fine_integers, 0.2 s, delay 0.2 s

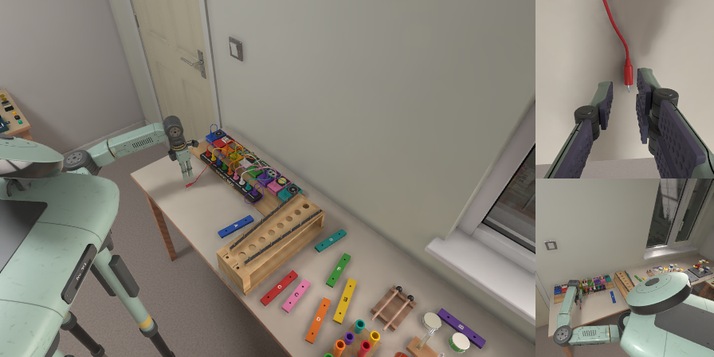R 732 -134 84, 2 -2 -100, -76 -65 -1, 22. Base. Camera -330 -585 1108, 71 6 -70, 8 -100 -1
73175,-13377,8412,28505,-13067,441,2235,0,0,0

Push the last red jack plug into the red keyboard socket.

72629,-13252,7536,28572,-13000,92,2238,-15,1,0
